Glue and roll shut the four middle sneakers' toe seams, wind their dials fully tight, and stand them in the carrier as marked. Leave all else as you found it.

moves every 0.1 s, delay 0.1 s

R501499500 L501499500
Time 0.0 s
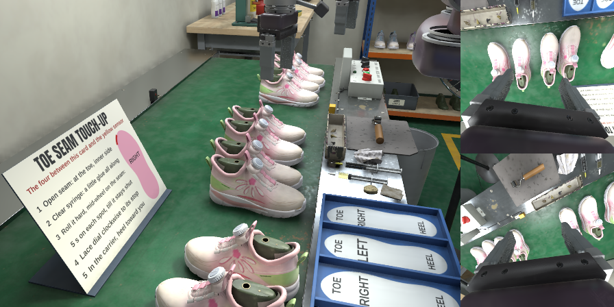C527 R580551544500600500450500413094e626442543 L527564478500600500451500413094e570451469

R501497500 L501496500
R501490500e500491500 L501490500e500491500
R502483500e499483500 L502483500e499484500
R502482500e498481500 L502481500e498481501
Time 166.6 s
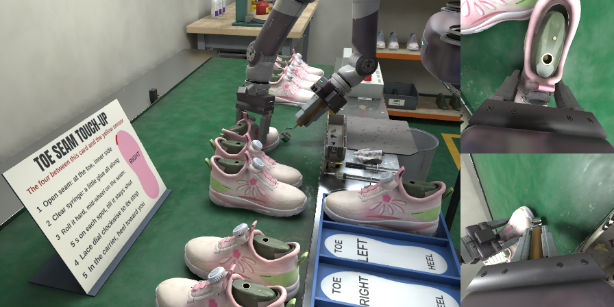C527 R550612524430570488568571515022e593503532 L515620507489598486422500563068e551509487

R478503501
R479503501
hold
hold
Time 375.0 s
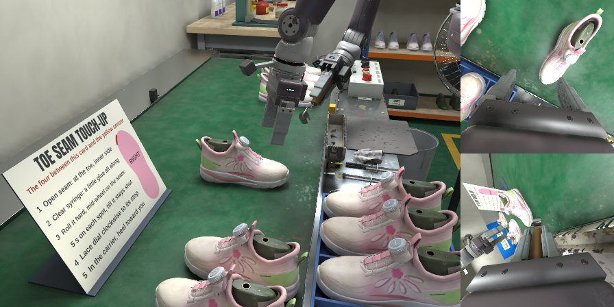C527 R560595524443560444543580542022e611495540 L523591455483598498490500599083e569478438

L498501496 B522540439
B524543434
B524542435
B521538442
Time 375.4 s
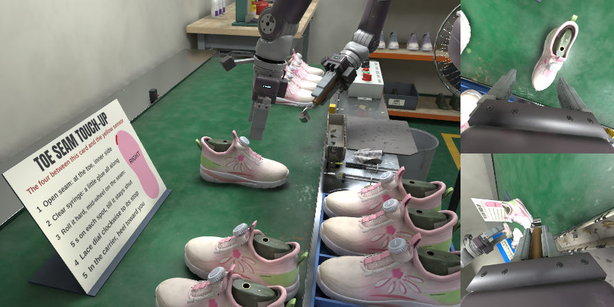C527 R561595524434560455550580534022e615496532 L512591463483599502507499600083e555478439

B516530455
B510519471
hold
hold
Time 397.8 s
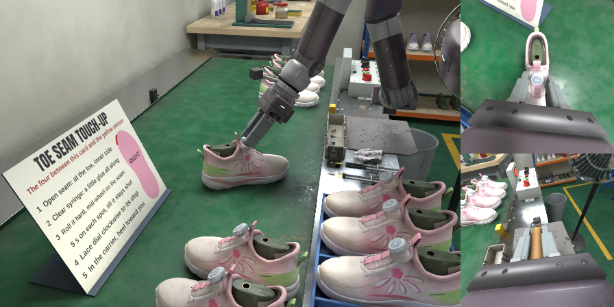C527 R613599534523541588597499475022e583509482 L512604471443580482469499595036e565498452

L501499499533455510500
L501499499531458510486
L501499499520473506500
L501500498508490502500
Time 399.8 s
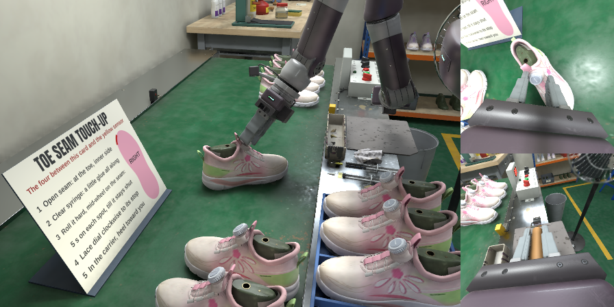C527 R613599534523541588597499475022e584509482 L512604471443580482537544582036e563496455

L500499499514481504500
L501499499526465508500
L501499499532457510500
L501499499533455510500
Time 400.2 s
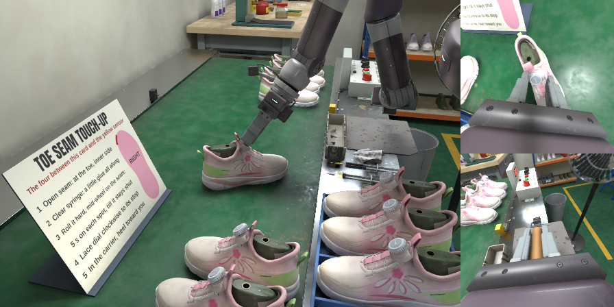C527 R613599534523541588597499475022e583509482 L512604471443580482503524597036e564497453

L500499499533454510500
L501499499533454510500
L501499499533455511500
L501499499531458510486
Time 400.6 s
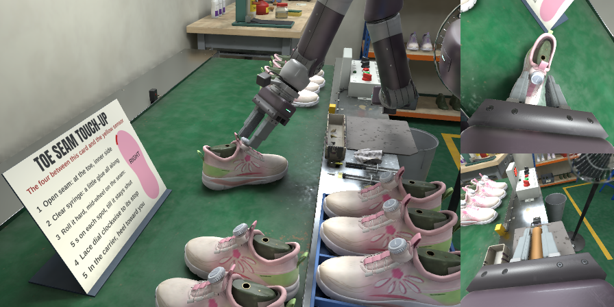C527 R613599534523541588597499475022e583509482 L512604471443580482441475576036e566499451

L501499499520473506500
hold
L501500498501499500500
L501500498498503499500
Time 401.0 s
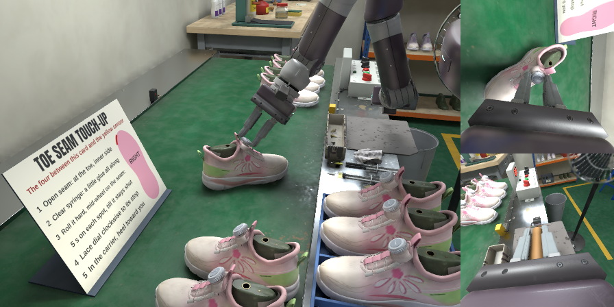C527 R613599534523541588597499475022e583509482 L511604472443580482423455546027e567500450

L501500498486519496493
L501500498474536492504
L501500498467544490500
L500499498466545490500
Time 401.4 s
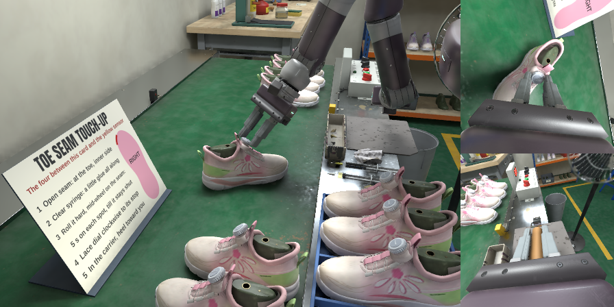C527 R613599534523541588597499475022e584509482 L512604471443580483442476578027e565498452

L500499499467545490500
L500499499467545490500
L500499500467545490500
L500499500469543491500
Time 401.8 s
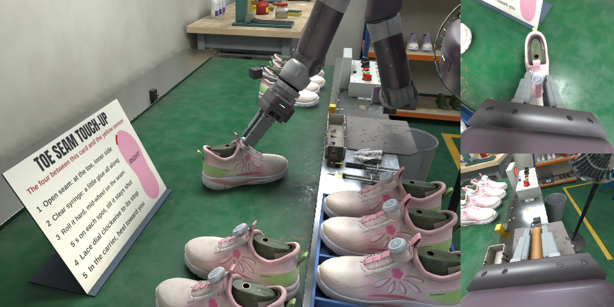C527 R613599534523541588597499475022e583509482 L512604471443580482504525597027e564496454

L500500500481528494500
L500500500493511498510
L501500500499501500509
hold
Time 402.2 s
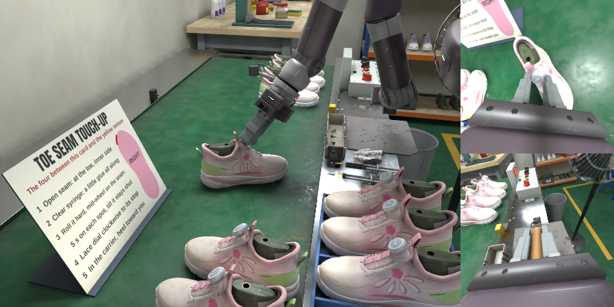C527 R613599534523541588597499475022e583509482 L511604471443580482537545581037e563496455

hold
hold
hold
hold
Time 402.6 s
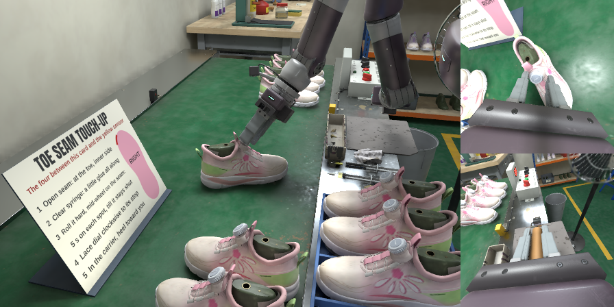C527 R613599534523541588597499475022e584509482 L512604471442580482536545582036e563496455

L502497499501499500500
L504495500504495501500
L505493501511485503500
L506492501519475506500
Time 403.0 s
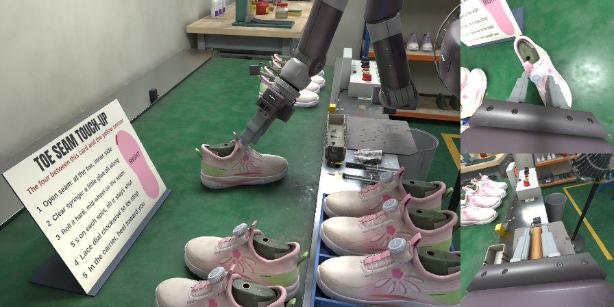C527 R613599534523541588597499475022e583509482 L512603471443580482531541586036e564495455

L505493500524468507500
L504494499526465508500
L503495500522470507500
L503497500515479505500
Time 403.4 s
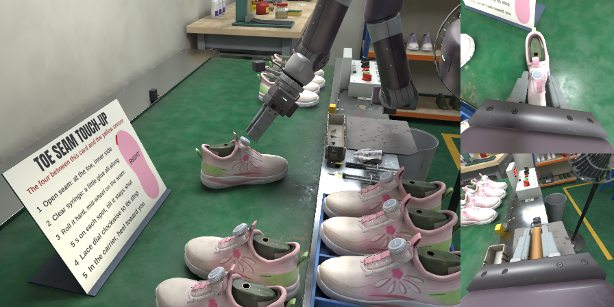C527 R613599534523541588597499475022e583509482 L514600472442580483484510598036e566493453

L502498499508489502500
hold
hold
hold
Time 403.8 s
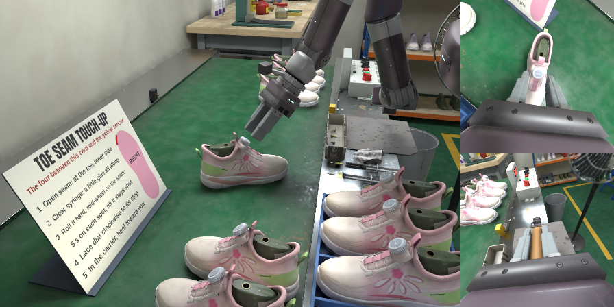C527 R613599534523541588597499475022e583509482 L515600472443580482470500595036e567493453

L500500499501500497540
L499502499502501493540
L497504498503502489534
L496507497504502485500
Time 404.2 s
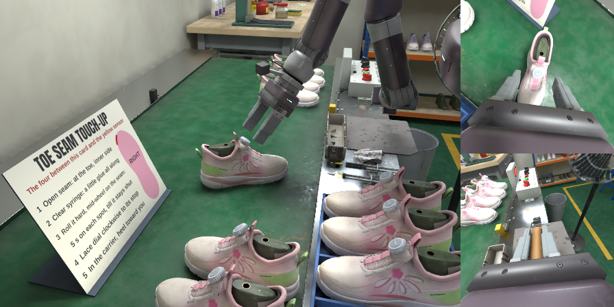C527 R613599534523541588597499475022e583509482 L514601472448584484471500596077e564492452

L493512497504502486500
L491519497503501490500
L490526496502501494500
L489530496
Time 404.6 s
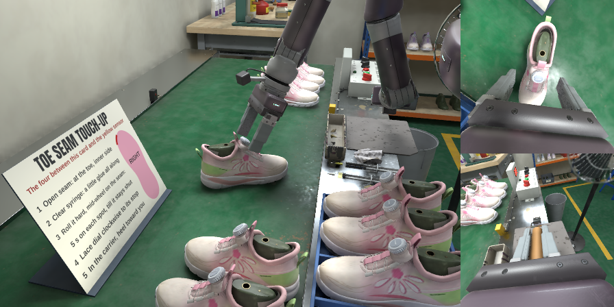C527 R613599534523541588597499475022e584508482 L511607471463592489473500596084e555496450

L489528496
L491524496
L494516498
L497508499500500501460
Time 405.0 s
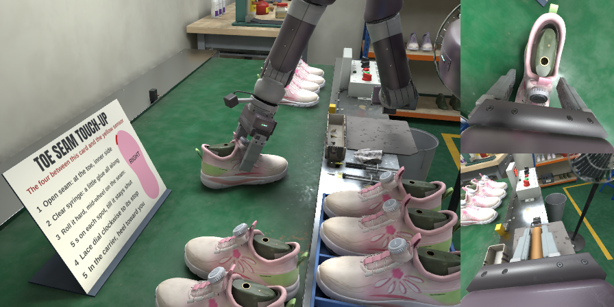C527 R613599534523541588597499475022e584508482 L506619470464593490473500596084e552506449

L499502499500500501460
L501500499500500500460
L501500498500500500490
L501499498500500500490
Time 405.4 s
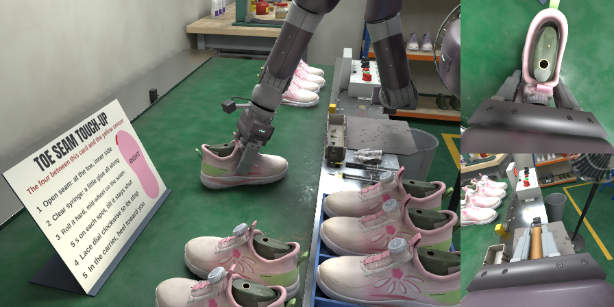C527 R613599534523541588597499475022e584509482 L506620470464593490473500596066e552507449

R501502499 L501492498500500500490
R501506499 L501482498
R501514499 L500465500
R501522499 L501450500
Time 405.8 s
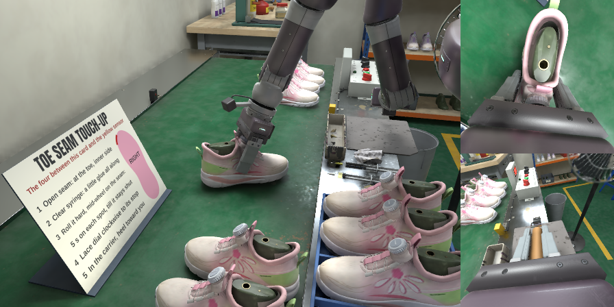C527 R613601534523541588597499475022e583512482 L506616470464593490473500596066e552500449

R501526499 L502443497
R501526499 L504443493
R501522499 L506445487500498500500
R501517499 L509449479500496500500
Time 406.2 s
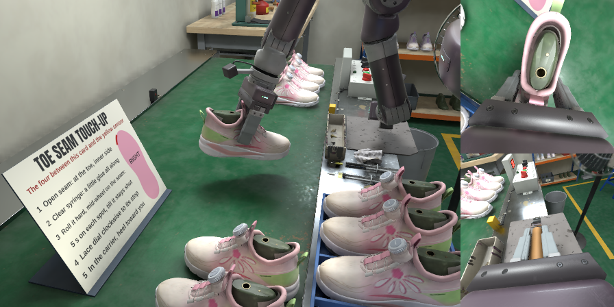C527 R613612534524540588597499475022e584523482 L507594468464593490473500596065e555479445

R501513498 L514459466500488500500
R501512498 L519472454500479500500
R501511499 L524485444499469500500
R501508500e501501504 L528493437499462500500e506488477
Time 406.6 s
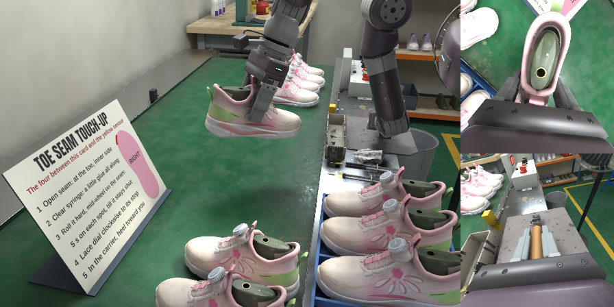C527 R613617533523538589597499475022e585529482 L513580453467593484453499588065e559466436

R500505500e503499503 L531497433499459500500e504495486
R500503500497500501518 L532497431499458500500
R501499499 L532496432500457500500
R500496499 L533498432500458500500
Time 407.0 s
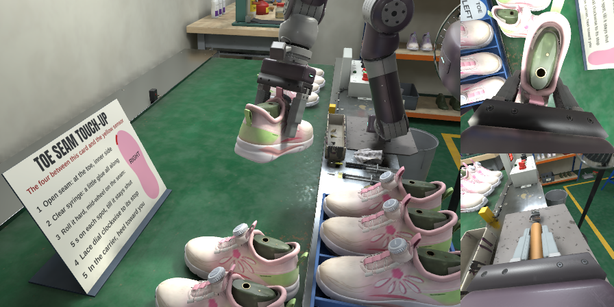C527 R613619534523540589597499475036e586529482 L525579425483593468411499546065e559461425

R500488499 L534498433499458500500e497495463
R501479499 L534498433499458499500e497497460
R501470498 L534497434499458499500
R500463496 L533496435499458500500
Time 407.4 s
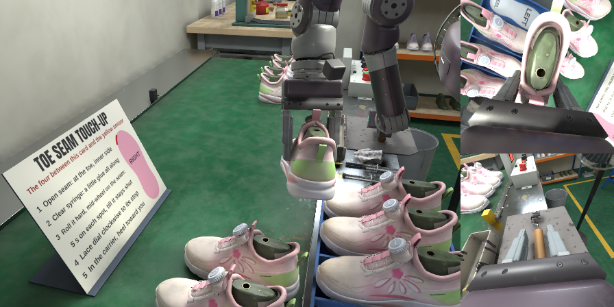C527 R613613533523541588597500475040e584520482 L538580397505593464401500487065e557459408

R499458494 L534497436499457500500
R499457492 L534497437499457499500
R499463493 L533497437498458499500
R500471494 L532497439498459499500
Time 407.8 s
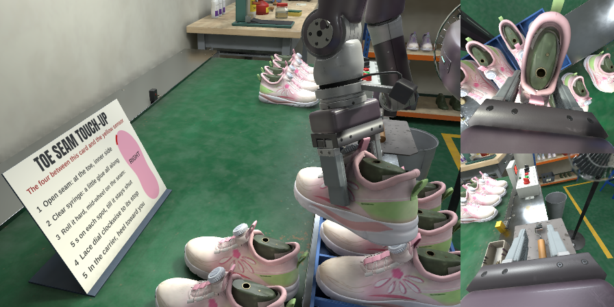C527 R612596530523542588597500475040e583503478 L552580371526593475428501431065e557459385

R500482497 L529502446498463500500
R501492500 L524509455499469500500
R501497501 L516521471499480500500
L508531485499490500500
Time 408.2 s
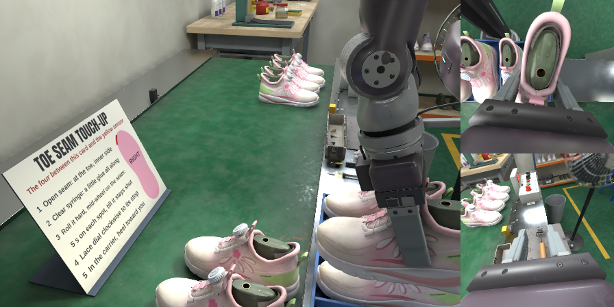C527 R612590529523541588597500475040e584499477 L562583349535593490470501405065e559465365

L503537495498496500500
L500536499
L500528501
L501517501
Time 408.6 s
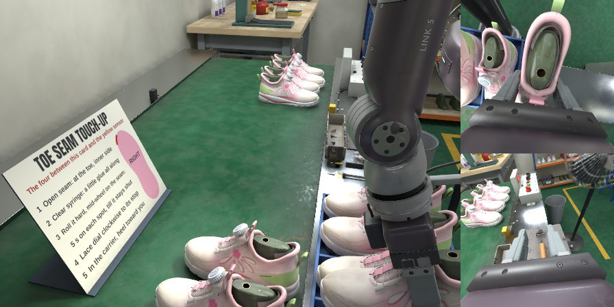C527 R611590529523541588597499475040e584499477 L563599347536593491476500403065e555479361

L500507500
L501501501500500500500
hold
R501500501
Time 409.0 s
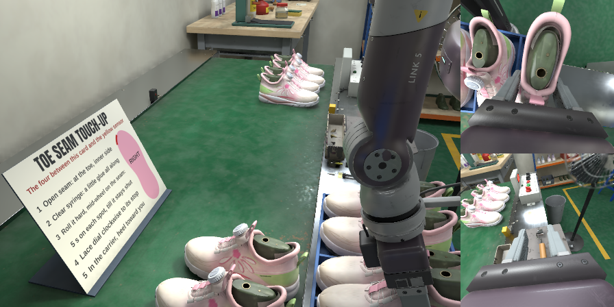C527 R611590529523541588597499475040e583499476 L563603347536593491475500403065e554481360

hold
hold
R502500501 L501497501
R502500502
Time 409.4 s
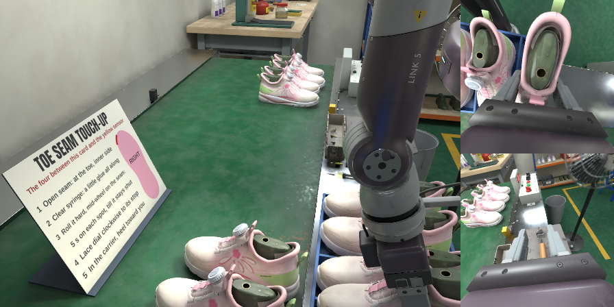C527 R611590529523541588597499475040e583499477 L563603347536593491475500403065e554481360

hold
hold
L501498501
hold
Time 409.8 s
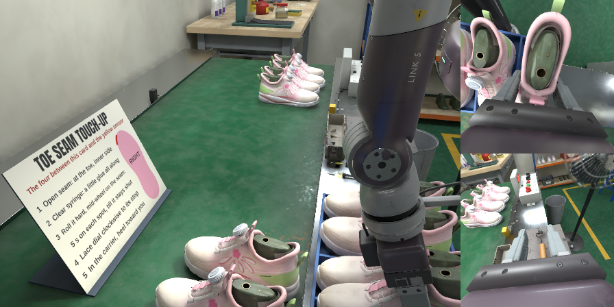C527 R612590529523541588597499475040e583499477 L563603347536593491475500403065e554481360

L501500501501500501500
L501503502503499504500
L501508502505497506500
L501514501507496508500
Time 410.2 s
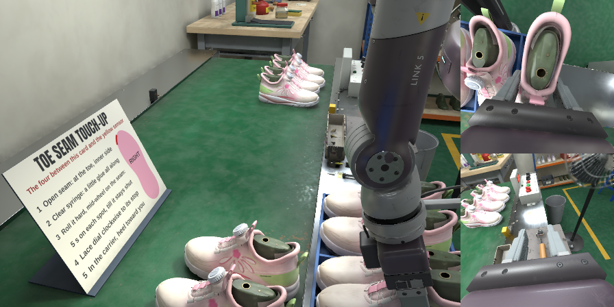C527 R612590529523541588597499475040e583499477 L563605348533594494477502403065e555482358

L501518500506497507500
L501518501503498504500
R501500501 L500513501
L500507501
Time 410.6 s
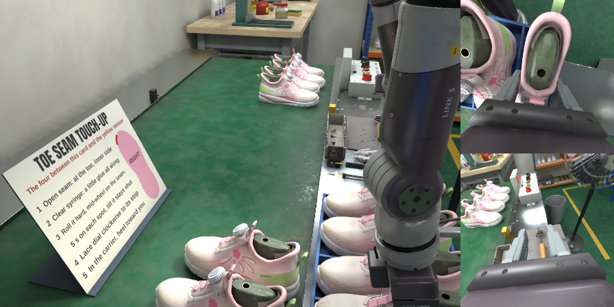C527 R612590529523541588597499475040e583499477 L563613348526597502480507402065e555489353

L501502501
L501499501
hold
hold
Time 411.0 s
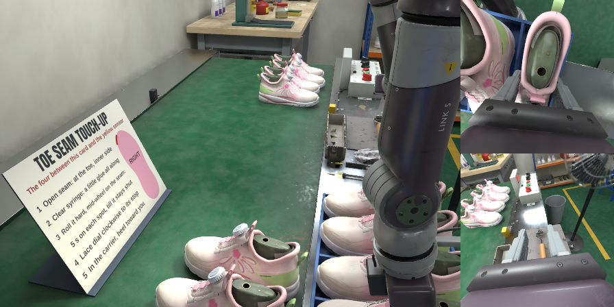C527 R612590529523541588597499475040e583499477 L563615348525597502480507402065e555490353

L501499501
L501500501
L501497501
hold
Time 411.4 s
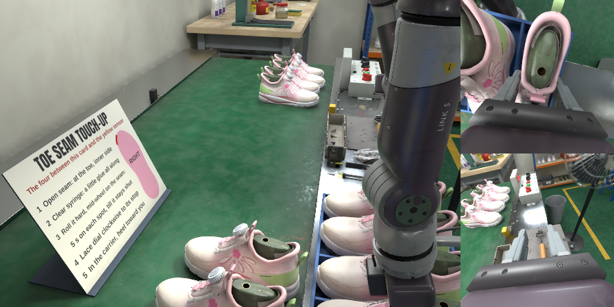C527 R612590529523541588597499475040e583499477 L563615348525597501480506402065e555490353

hold
hold
hold
hold
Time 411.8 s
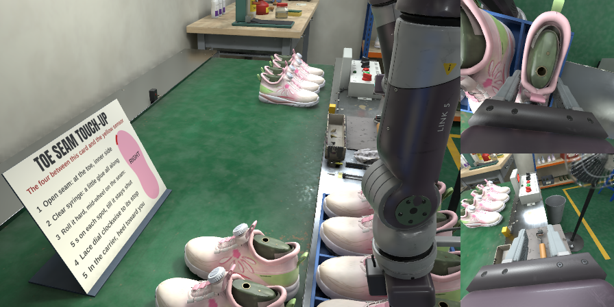C527 R612590529523541588597499475040e583499477 L563615348526597502480507402065e555490353

L500498500
L500499500
L501500500
L501501501
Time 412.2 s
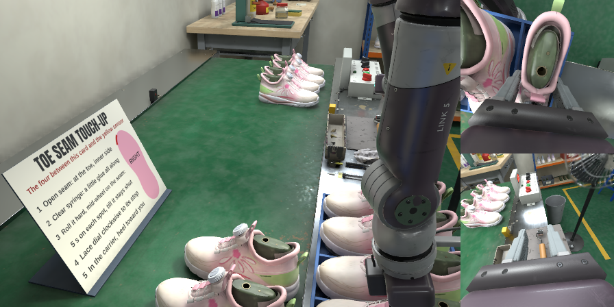C527 R612590529523541588597499475040e583499477 L563615348526597502480507402065e555490353

hold
hold
L500498500500500500500
hold
